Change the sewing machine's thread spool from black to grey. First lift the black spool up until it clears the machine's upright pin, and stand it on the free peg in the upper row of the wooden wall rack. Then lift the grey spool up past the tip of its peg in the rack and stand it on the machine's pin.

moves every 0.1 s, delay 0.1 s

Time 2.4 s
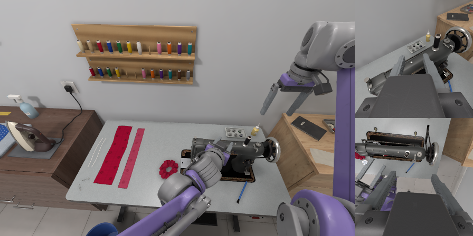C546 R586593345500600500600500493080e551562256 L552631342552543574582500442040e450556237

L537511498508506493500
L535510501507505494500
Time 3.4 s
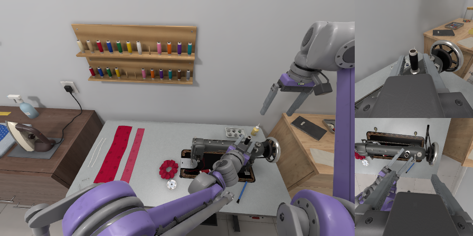C546 R586593345500600500600500493080e551562256 L580639351564524573575500434040e475563259

hold
hold
L500500500500500500460
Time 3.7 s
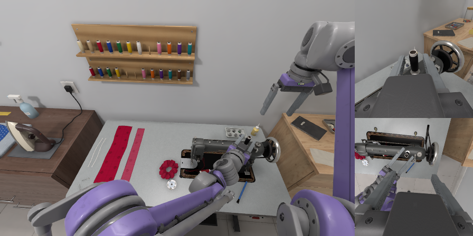C546 R586593345500600500600500493080e551562256 L580639352564524573575500434040e476564259

hold
hold
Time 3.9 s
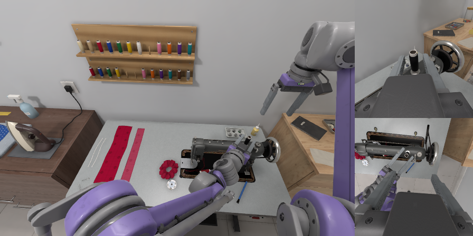C546 R586593345500600500600500493080e551562256 L580639352564524573575500434038e476564259

hold
hold
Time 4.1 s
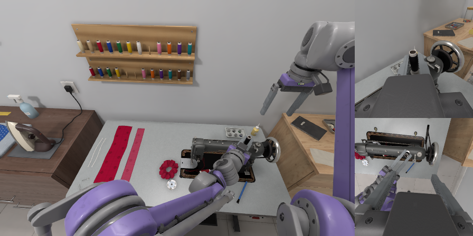C546 R586593345500600500600500493080e551562256 L580639352564524573575500434018e476564259

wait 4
L500497500
L500494500
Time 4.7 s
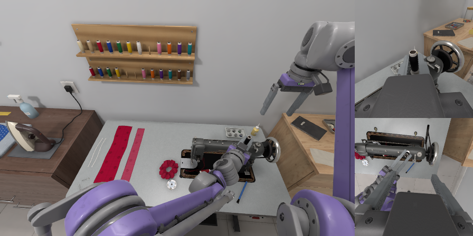C546 R586593345500600500600500493080e551562256 L580639352564524573575500434017e476564259

L500488500
L500482500
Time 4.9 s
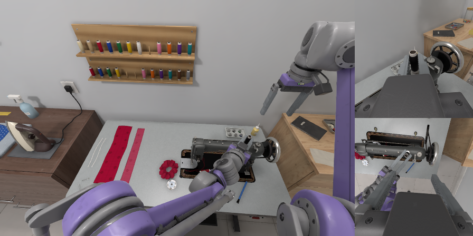C546 R586593345500600500600500493080e551562256 L580637352564524573575500434017e475563259

L500479500
L500478500
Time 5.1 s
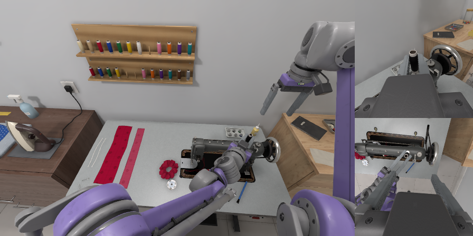C546 R586593345500600500600500493080e551562256 L580634352564525573575500434017e473562257

L500482500
L500487500
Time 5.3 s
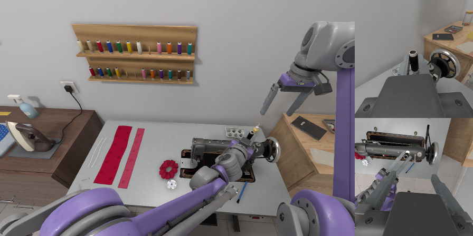C546 R586593345500600500600500493080e551562256 L580629352564525573575500434017e471561255

L500493500
L500497500
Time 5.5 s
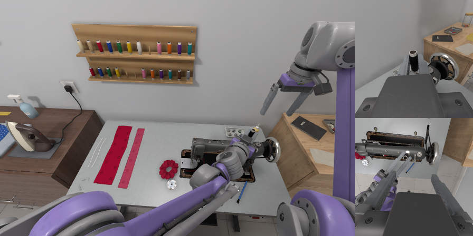C546 R586593345500600500600500493080e551562256 L580626352564524573575500434017e470560254

hold
hold
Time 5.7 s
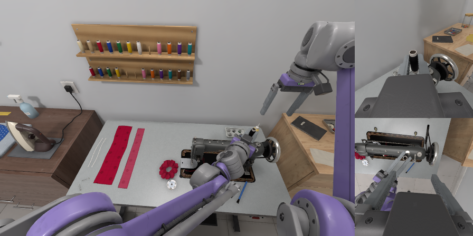C546 R586593345500600500600500493080e551562256 L580625352564524573575500434017e469560254

L495497503500499500500
L488493507500497500500
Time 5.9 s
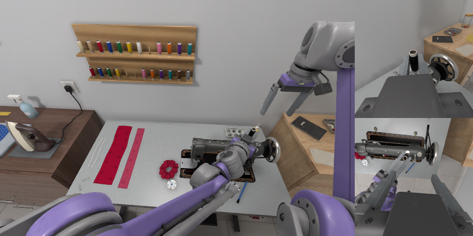C546 R586593345500600500600500493080e551562256 L580625352564524573575500434017e469560254

L478487513500495500500
L468481518500494500500
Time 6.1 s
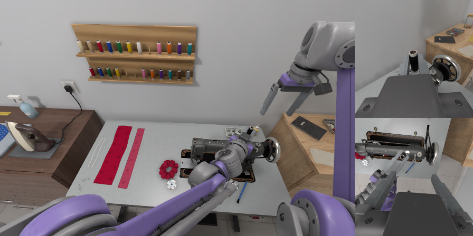C546 R586593345500600500600500493080e551562256 L577623353562524574577500436017e468560253

L460477522500492500500
L456474524501491500500
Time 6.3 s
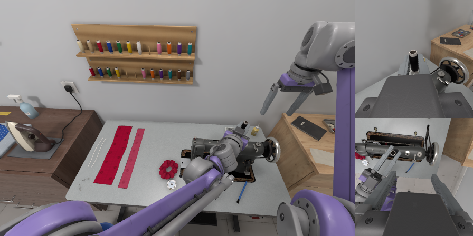C546 R586593345500600500600500493080e551562256 L569619358558525577580500440017e464559250

L455473525501491500500
L455473526500491500500
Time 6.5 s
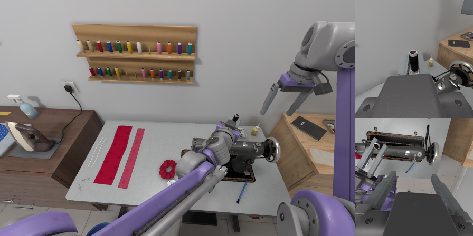C546 R586593345500600500600500493080e551562256 L560613363553524581584500445017e460558247

L454473526500490500500
L454473525501490499500
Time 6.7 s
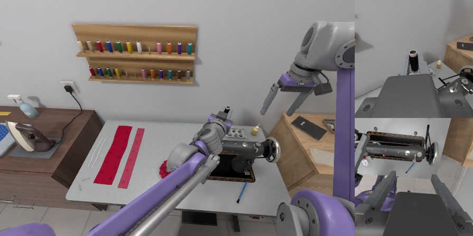C546 R586593345500600500600500493080e551562256 L550607369548525584587500451017e457557244

L455473525501490499500
L455473525500491500500
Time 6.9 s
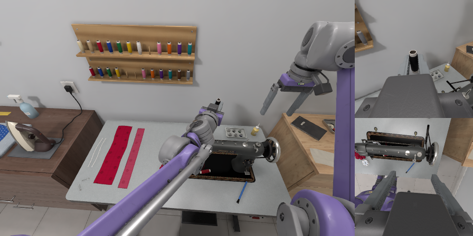C546 R586593345500600500600500493080e551562256 L540601374542524588590500457017e454556241

L454473525500491500500
L454473525501491500500
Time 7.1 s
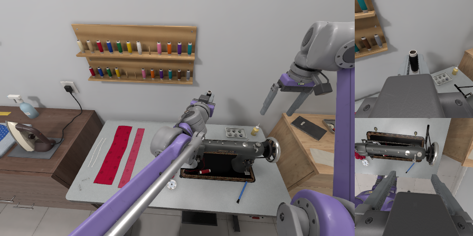C546 R586593345500600500600500493080e551562256 L530595379536525590593500463017e453556239

L454473525501490500500
L454473524500490500500
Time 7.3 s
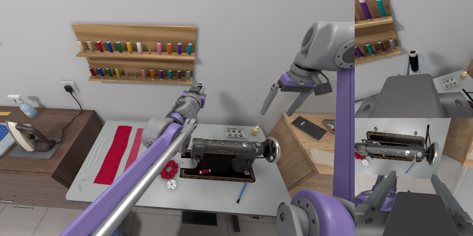C546 R586593345500600500600500493080e551562256 L521589385530524592595500469017e452556238

L454473524500490500500
L454473525501491500500
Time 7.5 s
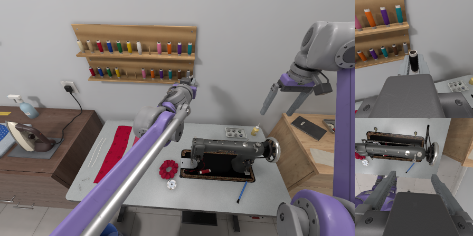C546 R586593345500600500600500493080e551562256 L511584390523525594597500476017e453556237

L454473525501491500500
L454473524500491500500
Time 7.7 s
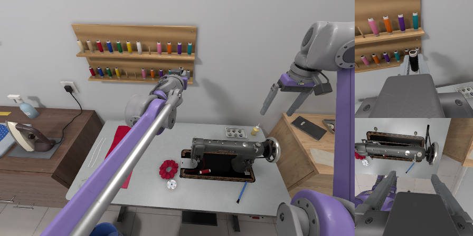C546 R586593345500600500600500493080e551562256 L501578395517524596598500483017e453556238

L455473524500490500500
L455473525501490500500
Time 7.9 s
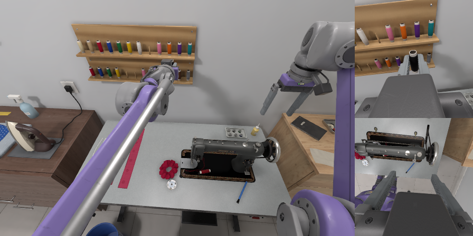C546 R586593345500600500600500493080e551562256 L491572401511525596599499489017e454556240

L456474527501491500500
L457476530500492500500
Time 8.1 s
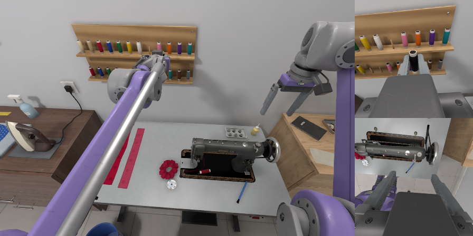C546 R586593345500600500600500493080e551562256 L482566406504524597600500496017e455557244

L463478537500493500500
L470482543501494500500
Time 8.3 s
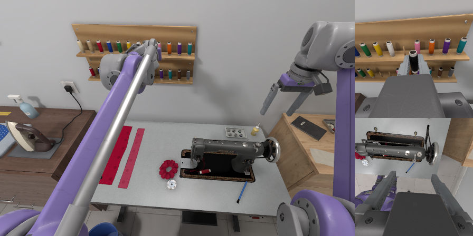C546 R586593345500600500600500493080e551562256 L473561413498525597600499502017e456558250

L481488545501496501500
L490493542
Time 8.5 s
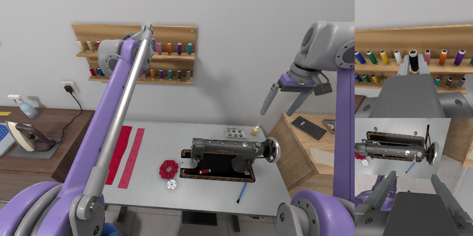C546 R586593345500600500600500493080e551562256 L467557423494525597600500506017e458561260

L496497531
R500500500 L498499519
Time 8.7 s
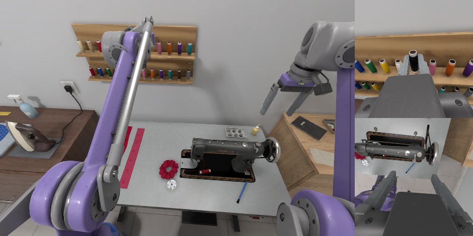C546 R586593345500600500600500493080e551562256 L466556431494525597600500507017e458566271

L499499508
hold
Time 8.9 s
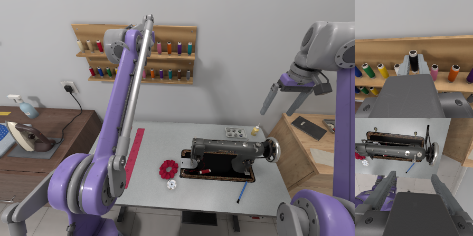C546 R586593345500600500600500493080e551562256 L465556434494524597600500507017e459570277

hold
hold
L500502503
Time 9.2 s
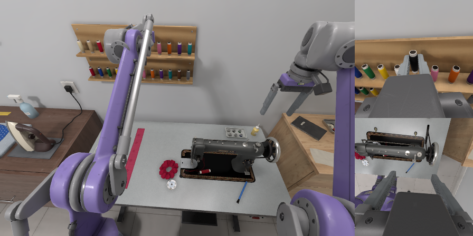C546 R586593345500600500600500493080e551562256 L465556435494524597600500506017e459571278

L500504505
L500506505
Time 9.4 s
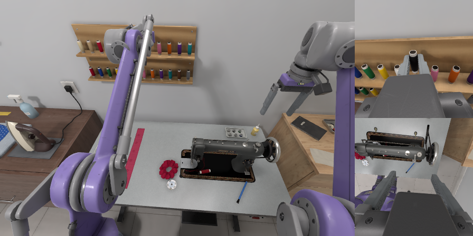C546 R586593345500600500600500493080e551562256 L465556435494524597600500506017e459571279

L500507504
L500507502
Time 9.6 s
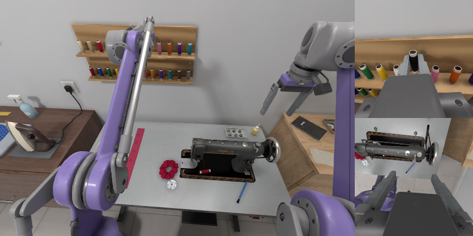C546 R586593345500600500600500493080e551562256 L465558436494524597600500506017e459571279

L500508500
L501510499
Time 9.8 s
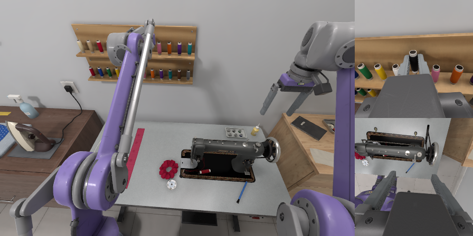C546 R586593345500600500600500493080e551562256 L465559437494524597600500506017e459571279

L501513500
L500515500
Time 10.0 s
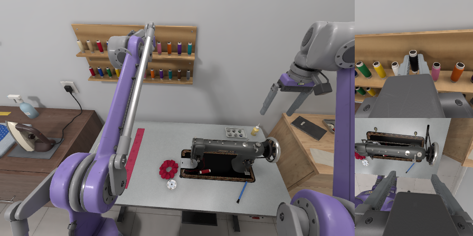C546 R586593345500600500600500493080e551562256 L465561437494524597600500506017e459570278

L500515500
L500513500
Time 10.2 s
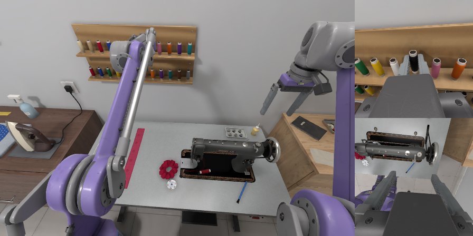C546 R586593345500600500600500493080e551562256 L466564437494524597600500506017e459569276

L500511500
L500507500
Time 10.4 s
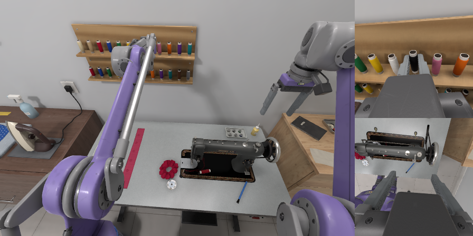C546 R586593345500600500600500493080e551562256 L465567437494524597600500506017e459569275

L500502500
hold
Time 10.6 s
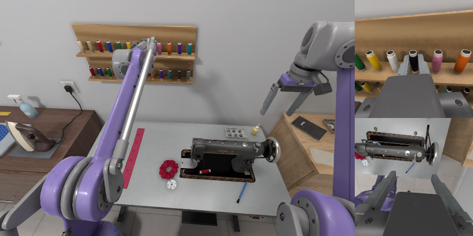C546 R586593345500600500600500493080e551562256 L465569437494524597600500506017e459568275

hold
L500500500500500499517
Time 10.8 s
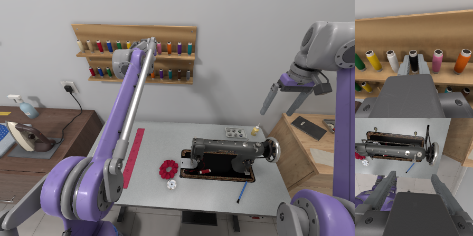C546 R586593345500600500600500493080e551562256 L465569437494524597600500506017e459569275

hold
hold
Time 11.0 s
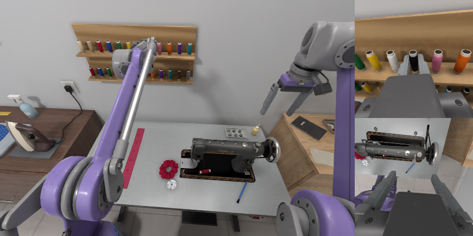C546 R586593345500600500600500493080e551562256 L466569437494524597600500506017e459569275

hold
hold
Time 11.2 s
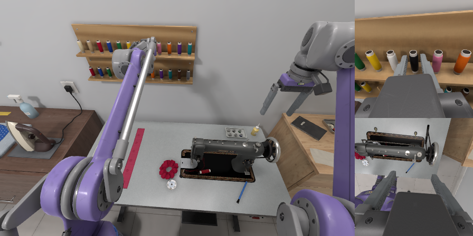C546 R586593345500600500600500493080e551562256 L465569437494524597600499506034e459569275

hold
hold
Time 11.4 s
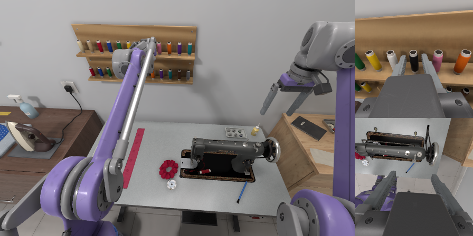C546 R586593345500600500600500493080e551562256 L465569437494524597600499506034e459569275

hold
L500500499
L501500494
L501500487
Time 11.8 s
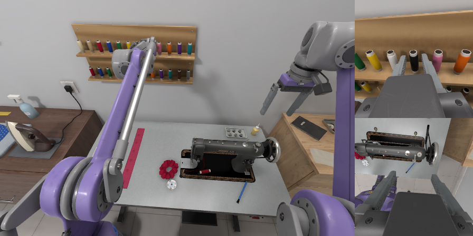C546 R586593345500600500600500493080e551562256 L465569436494524597600499506034e459568275

L503500476
L506502467
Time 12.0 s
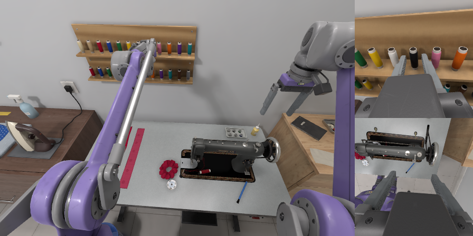C546 R586594345500600500600500493080e551562256 L466569433494524597600499507034e458567272

L514509467500502501500
L524517472500503501500
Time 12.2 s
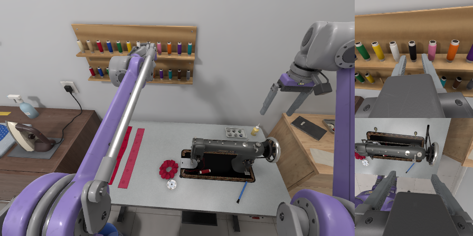C546 R586593345500600500600500493080e551562256 L467570425494524597600500506034e458563264

L534526482499505500500
L541532490499506500500
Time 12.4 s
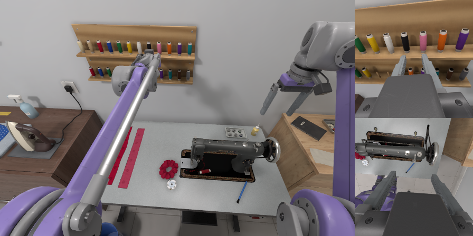C546 R586593345500600500600500493080e551562256 L473574420497524597600500503034e458560258

L544534495500506500500
L545535497500507500500
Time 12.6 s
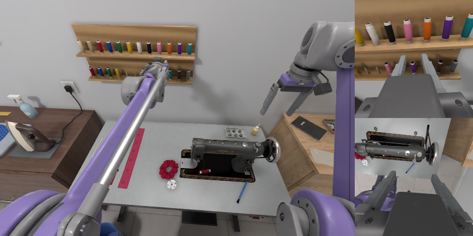C546 R586593345500600500600500493080e551562256 L482581418501524597600500499034e458560256

L545535498499507500500
L544534499499507500500
